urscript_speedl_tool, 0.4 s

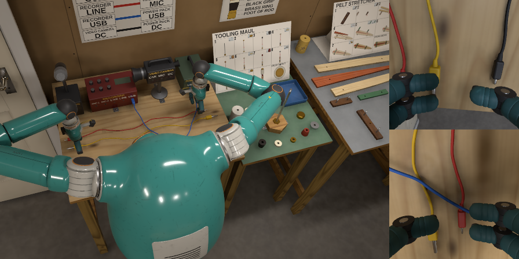R 112 1243 991, 1 100 -1, -32 1 95, 28, tips 0 -23 130, 12 22 130, -12 22 131. L -361 1242 765, 0 100 1, 36 1 -93, 29, tips 0 23 129, 12 -22 131, -12 -22 131. Base. Camera 1300, 7 82 57, 100 -8 0

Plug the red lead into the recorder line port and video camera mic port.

speedl(in_tool([0.000, 0.000, 0.000, 0.00, 0.00, 0.00]), a=5) # right
rq_move(199) # right
set_thumb([0.000, 0.000, 0.000]) # right
set_index([0.000, 0.000, 0.000]) # right
set_middle([0.000, 0.000, 0.000]) # right
speedl(in_tool([0.000, 0.000, 0.000, 0.00, 0.00, 0.00]), a=5) # left
rq_move(197) # left
set_thumb([0.000, 0.000, 0.000]) # left
set_index([0.000, 0.000, 0.000]) # left
set_middle([0.000, 0.000, 0.000]) # left
set_base([0.000, 0.003, 0.011])
